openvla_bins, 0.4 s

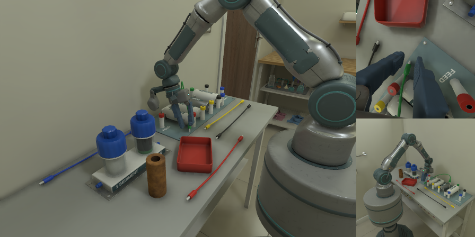R 22 27 951, 28 92 27, -91 16 38, 27. Base. Camera 508, 0 -89 -46

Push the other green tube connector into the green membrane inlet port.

132 127 135 127 116 138 78 128 128 128
